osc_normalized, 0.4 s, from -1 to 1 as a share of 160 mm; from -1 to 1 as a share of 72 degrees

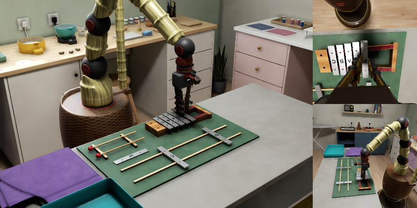R 518 156 60, 0 0 -100, 0 100 0, 21. Base. Camera 1610 -793 789, -72 54 -44, 60 80 -1

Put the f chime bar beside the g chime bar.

[0.003, 0.002, 0.002, 0.001, 0.000, -0.002, 0.45, 0.000, 0.000, 0.000]
